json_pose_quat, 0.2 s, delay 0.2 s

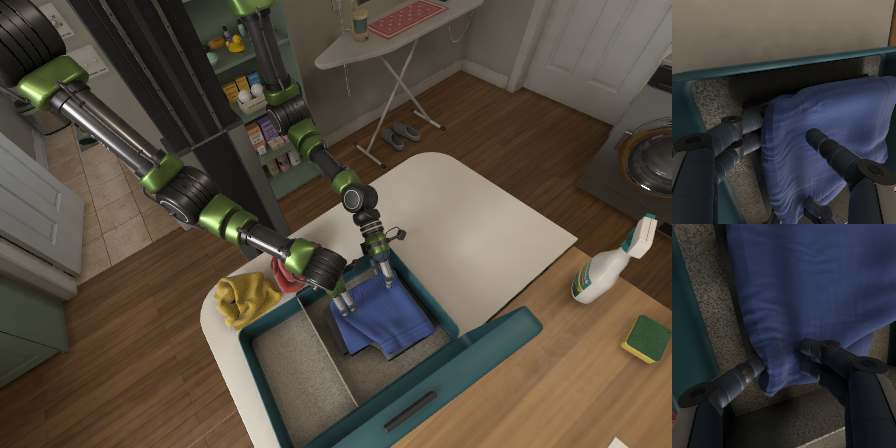R 555 34 68, 28 5 -96, 95 -17 27, 30, tips 0 -24 145, 12 23 146, -12 23 146. L 569 167 69, 37 -11 -92, 87 -30 38, 43, tips 0 30 145, 12 -29 146, -12 -29 147. Base. Camera 873 -97 895, -53 27 -81, 60 79 -13
{"right": {"position": [0.555, 0.034, 0.068], "rotation": [0.074, 0.754, 0.641, 0.122], "gripper": 0.030, "thumb": [0.000, -0.024, 0.145], "index": [0.012, 0.023, 0.146], "middle": [-0.012, 0.023, 0.146]}, "left": {"position": [0.569, 0.167, 0.069], "rotation": [0.156, 0.797, 0.572, 0.118], "gripper": 0.043, "thumb": [0.000, 0.030, 0.145], "index": [0.012, -0.029, 0.146], "middle": [-0.012, -0.029, 0.147]}, "base": [0.000, 0.000, 0.000]}

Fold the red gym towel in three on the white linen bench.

{"right": {"position": [0.558, 0.031, 0.099], "rotation": [0.096, 0.752, 0.636, 0.142], "gripper": 0.042, "thumb": [0.000, -0.031, 0.146], "index": [0.012, 0.029, 0.147], "middle": [-0.012, 0.029, 0.147]}, "left": {"position": [0.572, 0.171, 0.100], "rotation": [0.149, 0.798, 0.573, 0.111], "gripper": 0.042, "index": [0.012, -0.030, 0.147], "middle": [-0.012, -0.030, 0.147]}}
